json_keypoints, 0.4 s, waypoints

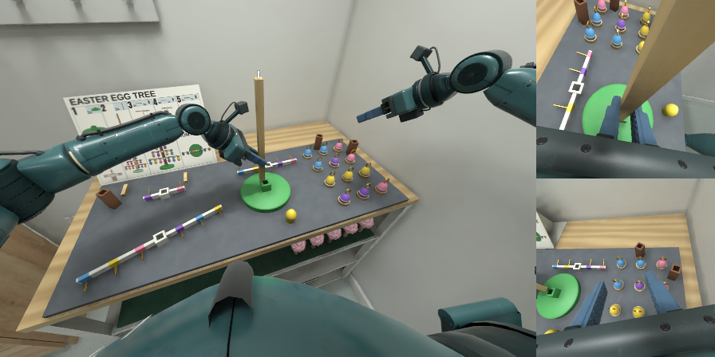R 550 -363 1116, 68 32 -66, 43 -90 0, 56. L 519 -48 1016, 12 -70 -71, -99 -17 0, 15. Base. Camera 110 -11 1340, 71 -10 -70, -14 -99 0
{"right": {"points": [468.7, -401.0, 1196.0, 533.9, -328.7, 1116.4, 566.1, -397.0, 1116.5]}, "left": {"points": [504.2, 35.5, 1100.7, 501.1, -51.4, 1016.1, 536.0, -45.3, 1016.0]}, "base": [0.0, 0.0, 0.000]}

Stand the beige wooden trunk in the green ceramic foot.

{"right": {"points": [468.8, -401.3, 1195.9, 534.0, -329.0, 1116.2, 566.2, -397.3, 1116.3]}, "left": {"points": [503.9, 33.1, 1099.3, 508.2, -52.2, 1014.5, 527.9, -48.8, 1014.4]}}
